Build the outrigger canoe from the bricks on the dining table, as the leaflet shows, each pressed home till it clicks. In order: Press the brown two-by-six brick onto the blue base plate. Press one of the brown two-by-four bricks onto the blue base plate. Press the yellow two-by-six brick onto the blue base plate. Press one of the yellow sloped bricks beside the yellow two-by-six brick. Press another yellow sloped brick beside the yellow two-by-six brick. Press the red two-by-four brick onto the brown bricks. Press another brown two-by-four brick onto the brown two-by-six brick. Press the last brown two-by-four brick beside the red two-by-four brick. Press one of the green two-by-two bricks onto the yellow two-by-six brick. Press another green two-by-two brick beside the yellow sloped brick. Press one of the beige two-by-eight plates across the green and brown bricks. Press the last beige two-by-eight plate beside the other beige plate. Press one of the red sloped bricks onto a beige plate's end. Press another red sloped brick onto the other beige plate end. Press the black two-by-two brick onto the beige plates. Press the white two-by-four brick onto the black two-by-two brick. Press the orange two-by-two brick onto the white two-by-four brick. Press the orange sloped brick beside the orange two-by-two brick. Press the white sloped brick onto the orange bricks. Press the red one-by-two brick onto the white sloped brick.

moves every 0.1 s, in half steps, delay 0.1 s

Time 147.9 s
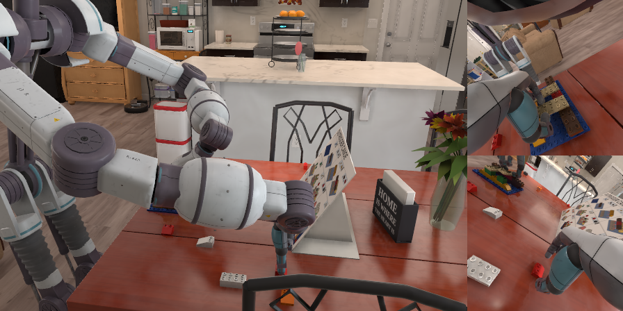C521 R534653465500600499516501599036t521519653i521597654m508554593e428570430 L462650565503599510599498483013t524465634i526419635m509444579e456572652

Lt502484493
Li502514493
hold
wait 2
R500516498502502500500t500502500i500499500 L502512498507496495500
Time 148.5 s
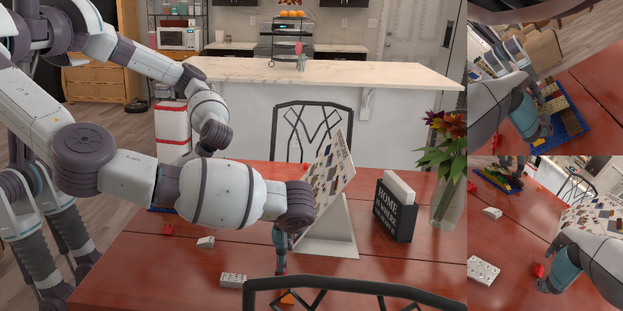C521 R534653465500600499516501599036t521519653i521597654m508554593e428570430 L462650565503599510599498483013t524465634i527419635m509444579e456572652

R500532498t500506500i500495500 L502520498514492492500
R498542500t500509500i501492500 L498520498511492494500
R502532500t500511500i501489500 L498512500
R502518500t500510500i501489500 L496506499
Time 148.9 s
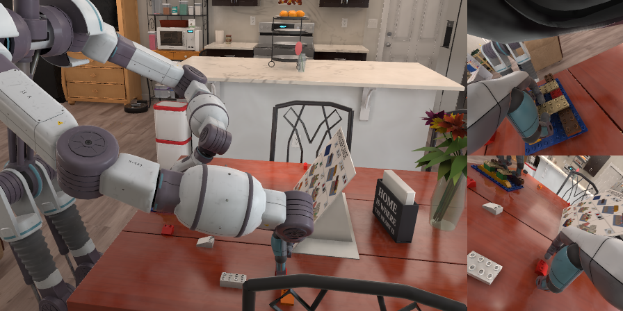C521 R534659465499600500517500599027t521526653i522591655m508554593e429572433 L463653565506598516599496487013t524465634i527419635m509444579e456574650

Rt500510500i501489500 L494508499
Rt500501500i500498500 L496516499500500498500
Rt501509498i501491498m500500497 L498524500499500496500
Rt502517495i503482495m500499496 L498530500499500494500t501482492i502516493
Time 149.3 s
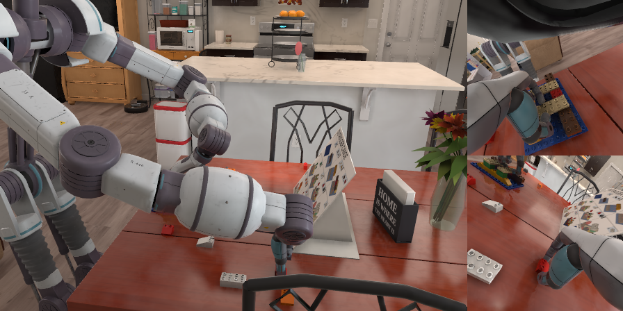C521 R534661465500600500517500599015t521533653i523583655m508554593e429573435 L462654565508598516599494487014t525466634i527420634m509444579e456574650

Rt502523493i503477493 L498534502499500494500t501479491i502518492
Rm500500496 L500532502501500506500t501477491i503519492
Rt502523493i504477492m500500496 L502530500503500517500t501477490i503520491
Rm500500496 L500518500502498511500
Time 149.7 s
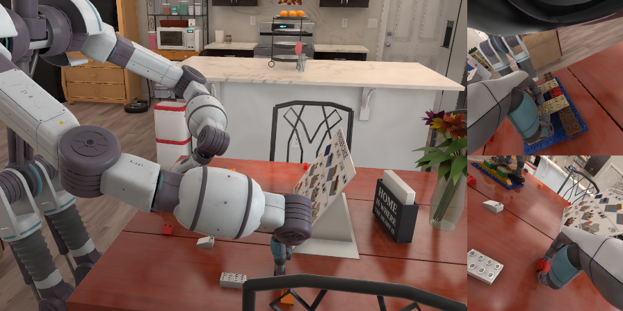C521 R533661465500600500517500599011t521535653i523581654m509554589e429573435 L462655565508598516599494486013t525465632i526420633m509444579e456575650

Ri504477493m500500496 L498504500499500496500t501478492
Rm500500496 L498502502498500491500
L498502500499500496500
Rm500500496 Li504518492
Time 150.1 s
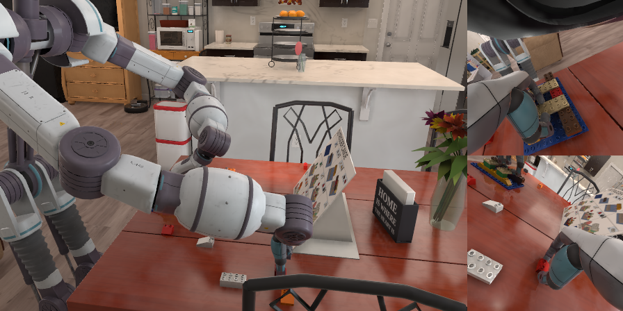C521 R534661465499600500517500599012t521535653i524581654m509554583e429574435 L462655565507598516599495487013t525465633i526421634m509444579e456575650

Lt502479491i503517492
Lt502481492i503516493
Rt503523493m500502499 Lt500490496i500509496
L500502500t500501500i500501500
